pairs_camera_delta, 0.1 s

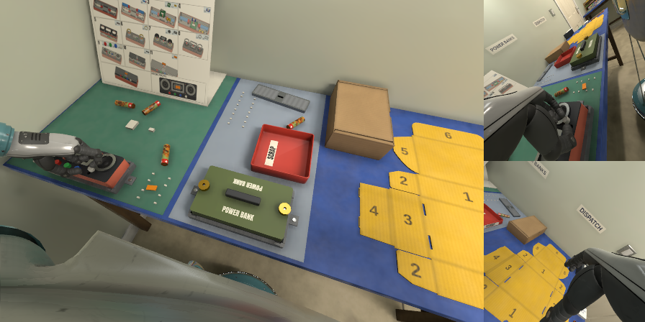R 500 85 134, 0 55 84, 31 -80 52, 96, tips 15 -12 123, 21 106 124, 4 106 125. L -369 21 481, 8 54 84, -88 43 -19, 7, tips 18 -33 107, 17 -66 109, 7 -43 71. Base. Head 18 57. Camera 472, 0 -55 -84

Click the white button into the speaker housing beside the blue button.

R: position x=+0 y=+0 z=+0 | L: position x=+0 y=-1 z=-1 rotation rx=-0.1 ry=-0.1 rz=+0.0 grip=+2 thumb thumb_x=+0 thumb_y=-1 thumb_z=+0 index index_x=-1 index_y=-3 index_z=+3 middle middle_x=+0 middle_y=+0 middle_z=+2
